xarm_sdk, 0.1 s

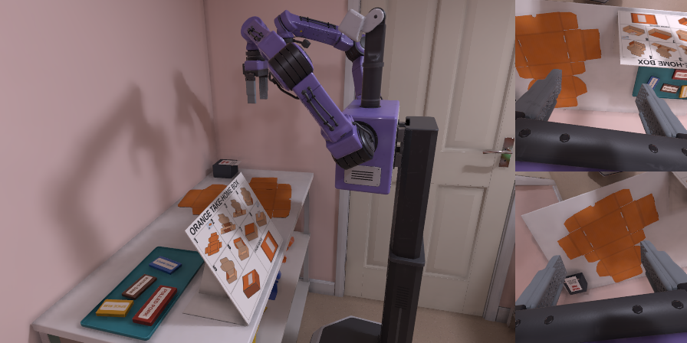R 395 -161 557, 0 0 -100, 0 100 0, 94. L 411 104 519, 0 0 -100, 0 100 0, 94. Base. Camera -46 1173 671, 38 -86 -34, -92 -39 -4
right.set_servo_cartesian([395.1, -161.4, 557.3, 179.9, 0.1, -179.8])
right.set_gripper_position(850)
left.set_servo_cartesian([410.7, 104.1, 518.7, -180.0, 0.1, -179.9])
left.set_gripper_position(850)
base.move(0.0, 0.0, 0.0)

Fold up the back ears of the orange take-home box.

right.set_servo_cartesian([420.1, -160.1, 541.9, 178.6, 0.3, -178.5])
left.set_servo_cartesian([411.2, 104.1, 518.5, -180.0, 0.0, -179.9])
